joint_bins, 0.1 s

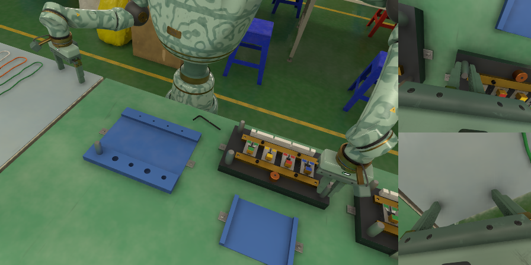R joints 6 -2 15 102 130 130 118, 358 -311 13, 0 0 -100, 0 -100 0, 110. L joints 27 90 -71 82 112 -50 17, 251 622 57, 0 0 -100, 28 -96 0, 17. Torso joints 433. Base. Camera 794 529 644, -59 -35 -73, -60 80 11

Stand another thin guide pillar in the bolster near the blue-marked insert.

128 128 128 128 128 128 128 255 128 130 128 131 128 127 129 0 128 128 128 128
